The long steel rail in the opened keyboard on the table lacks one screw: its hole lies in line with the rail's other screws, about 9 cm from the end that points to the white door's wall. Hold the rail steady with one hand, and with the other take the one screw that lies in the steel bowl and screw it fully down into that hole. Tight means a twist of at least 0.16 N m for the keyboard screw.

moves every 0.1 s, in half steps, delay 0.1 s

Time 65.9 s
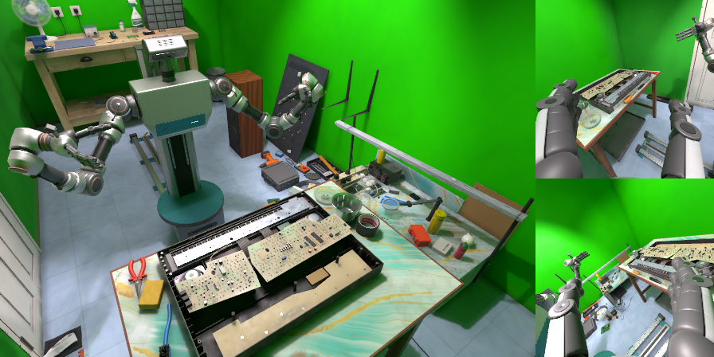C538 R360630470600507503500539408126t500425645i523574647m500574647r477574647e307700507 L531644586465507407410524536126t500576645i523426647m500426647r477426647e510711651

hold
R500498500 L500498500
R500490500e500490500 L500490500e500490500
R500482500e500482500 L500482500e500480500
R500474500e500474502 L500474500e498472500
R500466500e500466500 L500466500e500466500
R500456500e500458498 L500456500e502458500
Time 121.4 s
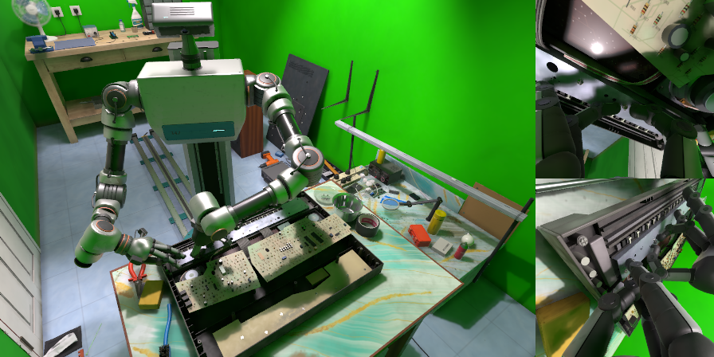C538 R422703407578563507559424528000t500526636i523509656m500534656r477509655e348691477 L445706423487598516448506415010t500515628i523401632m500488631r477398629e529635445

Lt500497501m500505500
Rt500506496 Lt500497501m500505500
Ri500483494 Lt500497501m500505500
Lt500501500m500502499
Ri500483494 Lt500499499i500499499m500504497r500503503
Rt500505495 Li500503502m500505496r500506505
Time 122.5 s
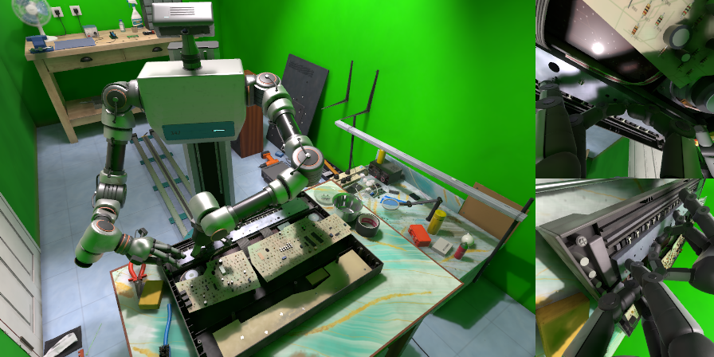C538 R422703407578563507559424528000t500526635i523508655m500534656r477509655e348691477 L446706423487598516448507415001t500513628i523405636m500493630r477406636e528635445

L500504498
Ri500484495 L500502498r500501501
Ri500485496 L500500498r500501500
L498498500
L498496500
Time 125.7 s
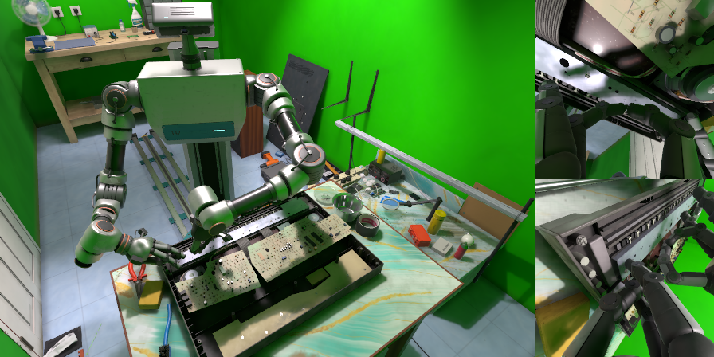C538 R422703407578563507559424528000t500527635i523509655m500534655r477509655e348691477 L446701423488598513446505416001t500512628i523406636m500493630r477399631e529632444

Ri500484496 L497492497475522485500
Ri500486496m500488499 L497492497475522485500
Ri500486496 L497492495474522487500
Ri500487496 L497494497472522487500
Rm500488499 L497496497472522487500
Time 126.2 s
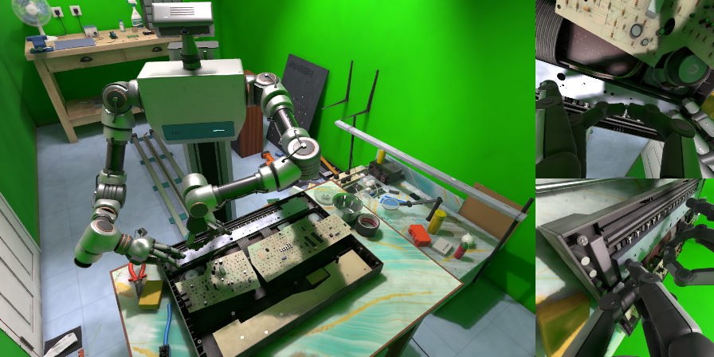C538 R421703407578563507559424528000t500526636i523509656m500534656r477509655e348691477 L445699421501600491431494428001t500512628i523406636m500493630r477399631e525624441

L497496497475522485500
L496496499475522485500
Ri500488496 L496498499472522487500
Rt500505496 L497500497472524487500e471474491
L497502497473522485500
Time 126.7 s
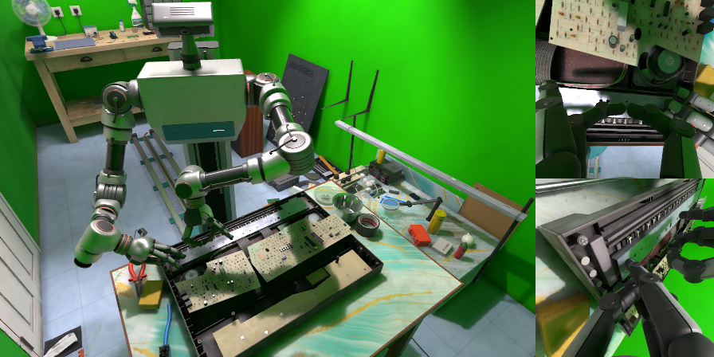C538 R421703407578563507559424528000t500526636i523509655m500534656r477509655e348691477 L444698421509592463415487449001t500512628i523406636m500493630r477399631e517617437

L496502499476520488500
Rt500506496m500488498 L498500500487512493500
hold
Rm500488499 L500502498500500500500
Rt500505495
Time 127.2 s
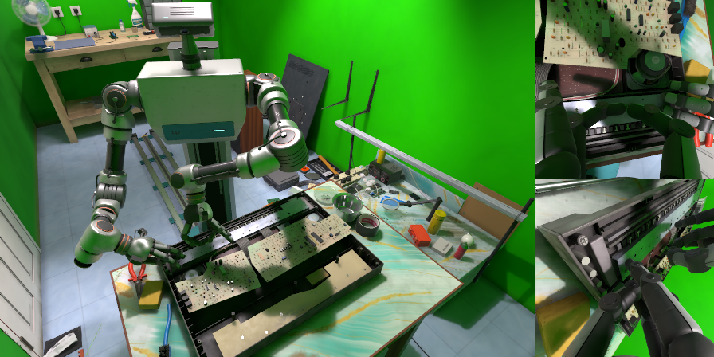C538 R421703407578563507559424528000t500527636i523509655m500534655r477509655e348691477 L444698420510586449408488462001t500512628i523406636m500493630r477399631e513615436

hold
Rm500487500 L500500500498500500500
L498500500493506496500
Rt500505495 L498502500485512492500
L498502500480518489500
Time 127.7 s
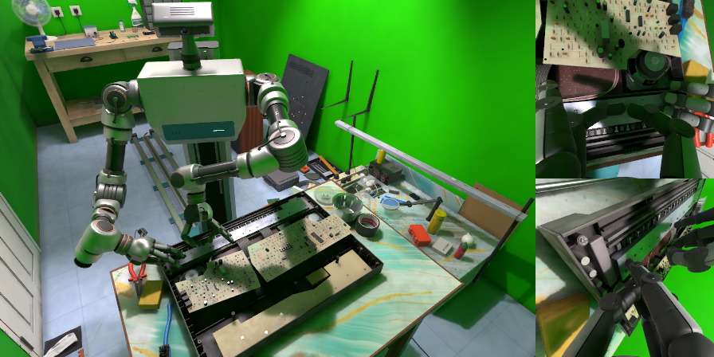C538 R421703407578563507559424528000t500527636i523509655m500535656r477509655e348691477 L444698420510584447408488464001t500512628i523406636m500493630r477399631e513614436

L496502499478520488500
L496502499476520488500
Rm500488499 L498504500476520488500
L498506500476520488500
Rt500505496 L498508500476520488500
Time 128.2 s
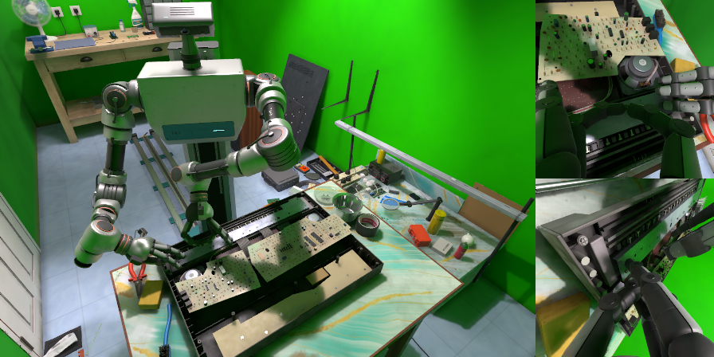C538 R421703407578563507559424528000t500526635i523509655m500534656r477509655e348691477 L443698420507570429402493483001t500512628i523406636m500493630r477399631e506613435

L498512500476520488500
L498514500477518486500
Ri500488497 L498512500478518488500
Rm500488498 L498512500482516491500
Rt500506496 L498510500485512492500
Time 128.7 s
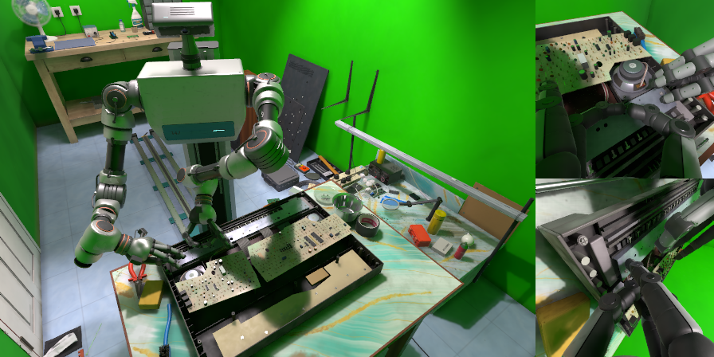C538 R421703407578563507559424528000t500526636i523509655m500534656r477509655e348691477 L442700419499553415400503502001t500512628i523406636m500493630r477399631e497615435

Rt500506495i500488497m500488499 L500506500491506496500
Ri500488496 L500502500497504497500
Rt500505495i500487496
L500502498500500500500
Ri500489497m500487500
